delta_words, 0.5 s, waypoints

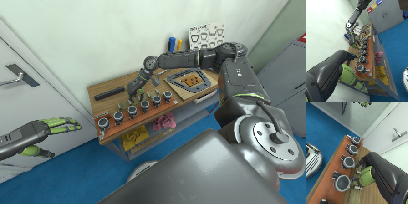R -93 455 369, 2 100 -2, -94 1 -35, 19, tips 15 22 125, 15 68 125, 6 43 74, -10 40 66, -21 39 59. L -304 358 111, 20 95 23, -61 31 -73, 96, tips 15 12 123, 21 -106 124, 4 -106 125, -13 -107 122, -28 -104 102. Base. Head -30 52. Camera 554, 0 79 61, 100 0 0

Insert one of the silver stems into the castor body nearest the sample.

R left 111 down 41 away 5 ccw 8 close 19t501519496i502484496m500500499r500500498l501500499 L left 1 B500500500
